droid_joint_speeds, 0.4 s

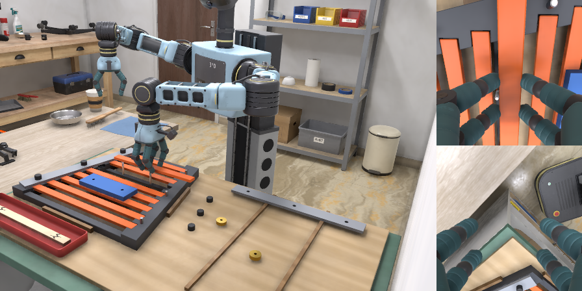R joints 111 64 -93 118 -74 100 75, 401 -240 198, 0 0 -100, -94 34 0, 60, tips 19 -38 131, 19 38 131, -19 37 131, -19 -38 131. L joints 98 54 -98 107 -86 88 76, 463 222 93, -1 1 -100, 91 41 0, 16, tips 18 17 130, 19 -15 130, -19 -15 131, -19 17 131. Torso joints 658. Base. Camera 914 1172 587, -54 -75 -38, -82 57 4

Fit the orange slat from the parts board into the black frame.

[0.00, 0.00, 0.00, 0.01, 0.00, 0.00, 0.01, 0.46, 0.000, 0.000, 0.000, 0.000, 0.000, 0.000, 0.000, 0.000, 0.000, 0.000, 0.000, 0.000, -0.10, -0.30, -0.03, -0.24, -0.05, -0.09, 0.06, 0.99, 0.000, 0.000, 0.000, 0.000, 0.000, 0.000, 0.000, 0.000, 0.000, 0.000, 0.000, 0.000, 0.000, 0.000, 0.000, 0.000]
